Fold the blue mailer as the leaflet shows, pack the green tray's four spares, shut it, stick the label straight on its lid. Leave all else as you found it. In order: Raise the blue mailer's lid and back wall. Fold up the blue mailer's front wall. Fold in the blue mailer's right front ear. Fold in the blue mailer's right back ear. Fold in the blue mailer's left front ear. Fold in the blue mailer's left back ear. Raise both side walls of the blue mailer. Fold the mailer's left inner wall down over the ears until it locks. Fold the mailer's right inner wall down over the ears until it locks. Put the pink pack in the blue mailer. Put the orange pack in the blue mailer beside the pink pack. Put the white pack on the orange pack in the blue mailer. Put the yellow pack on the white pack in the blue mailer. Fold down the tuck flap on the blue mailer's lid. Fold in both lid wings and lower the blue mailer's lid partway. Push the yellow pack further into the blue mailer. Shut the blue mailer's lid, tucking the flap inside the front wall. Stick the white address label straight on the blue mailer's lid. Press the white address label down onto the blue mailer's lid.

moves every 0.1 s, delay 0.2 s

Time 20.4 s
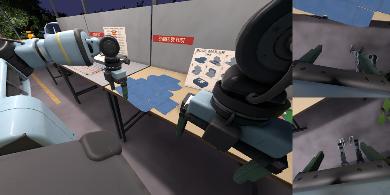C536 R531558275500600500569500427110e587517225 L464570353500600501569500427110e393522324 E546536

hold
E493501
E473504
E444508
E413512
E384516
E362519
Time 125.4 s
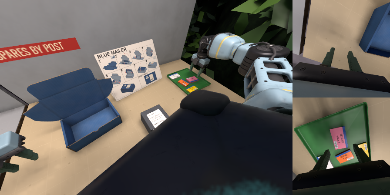C548 R592611407500600500540500408070e600545332 L399597264500600500577500564040e375531192 E460548

hold
hold
hold
R501509501
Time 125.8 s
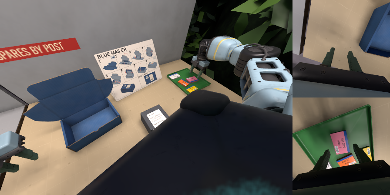C548 R594614408500600500539500408070e598546333 L399597264500600500577500564040e375531192 E460548

R502517502
R501520502
R500518501
R500515500
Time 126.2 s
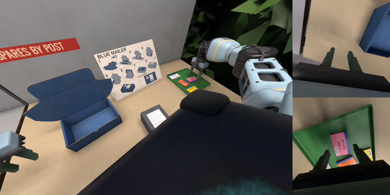C548 R594619409500600500539500408070e596548334 L399597264500600500577500564040e375531192 E460548

R500513500
R500511500
R500509500
R500506500
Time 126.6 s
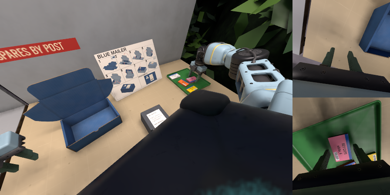C548 R594625409500600500539500408070e594550335 L399597264500600500577500564040e375531192 E460548

R499504500
R500503500
hold
hold
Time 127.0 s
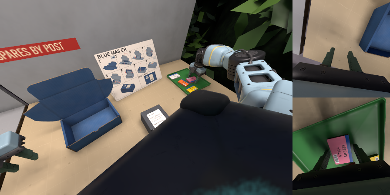C548 R594627409500600500539500408070e593551336 L399597264500600500577500564040e375531192 E460548

R500501500501500500478
R500499500
hold
hold
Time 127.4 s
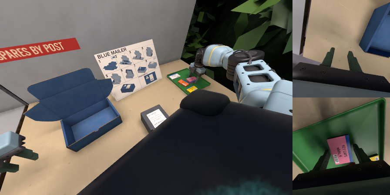C548 R594627409500600500539500408064e594551335 L399597264500600500577500564040e375531192 E460548

hold
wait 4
R501499500
hold
hold
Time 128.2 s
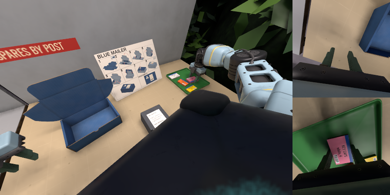C548 R594627409500600500539500408053e594551335 L399597264500600500577500564040e375531192 E460548

hold
R500486500
R499470500
R497457498
R493453495499499500500
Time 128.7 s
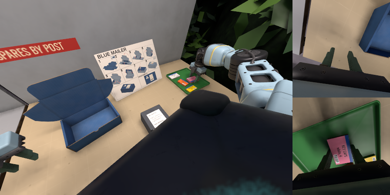C548 R595624409500600500539500408053e595550334 L399597264500600500577500564040e375531192 E460548

R479464487499494500500
R464480478499489500500
R452490471500487500500
R447495467499486500500
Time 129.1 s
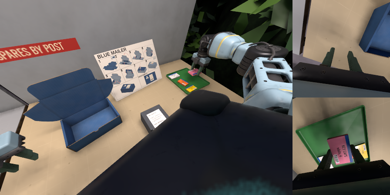C548 R588606405500600500545500411053e603545329 L399597264500600500577500564040e375531192 E460548

R444498465499485500500
R443498464499485501500
R444498465499485501500e497495504
R444498465499485501500
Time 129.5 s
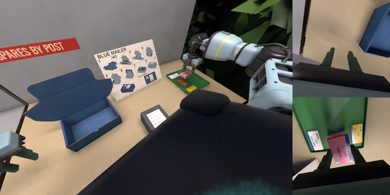C548 R569604394501600501560500420053e606545327 L399597264500600500577500564040e375531192 E460548

R443497465499485500500
R445499465499485500500
R444498466499485500500
R445498466499486500500e472492517
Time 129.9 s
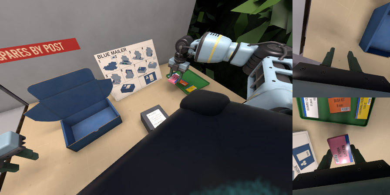C548 R544602379500600501576500435053e603543330 L399598264500600500577500564040e375531192 E460548

R444497465499485501500e469492517
R445496466499485501500e465492517
R445497465500485500500e459492517
R446497466500486500500e456492515
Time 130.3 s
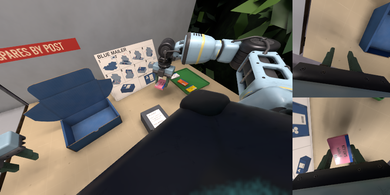C548 R517601362500600500590500457053e587540338 L399597264500600500577500564040e375531192 E460548

R444497466500485501500e453492513
R445498467499485501500
R445497466499486500500
R446497466500485500500
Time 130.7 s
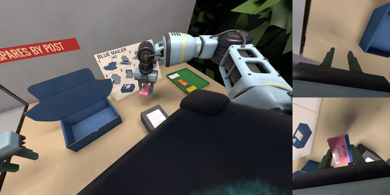C548 R496600350500600500597500475053e572537343 L399597264500600500577500564040e375531192 E460548

R446499464500482500500
R447500463500479501500e442497495
R448502462500477501500e444497491
R448502463500476501500e444500487
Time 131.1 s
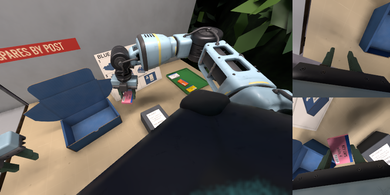C548 R473599335501600500600499499053e548536345 L399598264500600500577500564040e375531192 E460548

R448503462500475500500e443503482
R449502463500476501500e445504478
R452501465500477501500
R457503469500480501500
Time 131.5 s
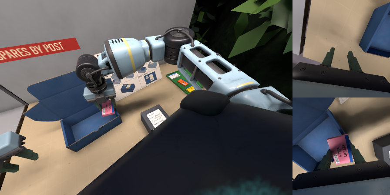C548 R450600319501600500594499534053e523536339 L399597264500600500577500564040e375531192 E460548

R460507477501484501500
R465510487501490501500
R478508495500495501500
R492503499
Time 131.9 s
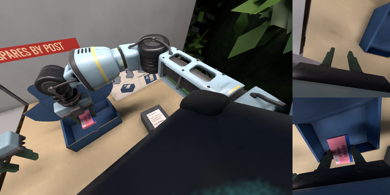C548 R429602305500600500579500562053e500540326 L399597264500600500577500564040e375531192 E460548

R499500501
hold
R500501501
R495510503500501500500
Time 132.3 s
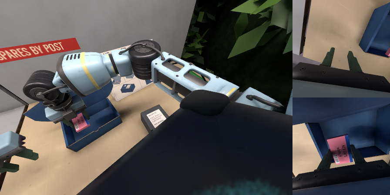C548 R425604304500600500577500564053e498540325 L399597264500600500577500564040e375531192 E460548

R489520505500502500500
R491528504
R496532502
R499534501
